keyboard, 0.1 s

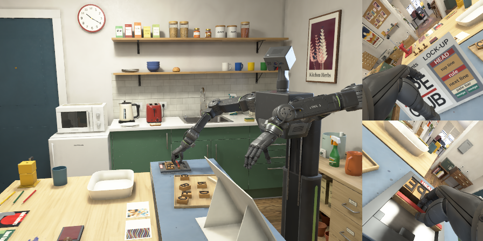R -31 579 1819, 0 100 -2, -99 -1 -11, 6, tips 13 29 104, 20 48 105, 6 48 105, -9 36 47, -18 35 42. L 275 339 1061, 0 100 0, 92 0 39, 81, tips 13 10 103, 18 -89 104, 3 -90 105, -11 -90 102, -24 -88 86. Base. Camera 610, 0 16 99, 100 1 0

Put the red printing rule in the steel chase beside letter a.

R> d1 x6 thumb -2 -10 3 index 2 5 2 middle 1 4 2
